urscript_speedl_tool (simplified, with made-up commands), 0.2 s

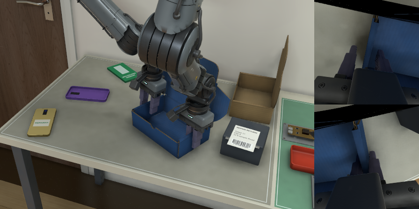R 135 710 837, 1 100 0, 68 0 -74, 13. L -7 689 994, -7 100 7, 67 10 -73, 40. Base. Camera 1540, 2 57 82, 100 -3 0

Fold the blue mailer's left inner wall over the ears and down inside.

right: speedl(in_tool([0.002, 0.006, 0.011, -0.45, -0.02, 0.00]), a=5)
right: rq_move(230)
left: speedl(in_tool([0.008, -0.016, -0.137, -0.09, -0.01, 0.00]), a=5)
left: rq_move(147)
set_base([0.000, 0.000, 0.00])
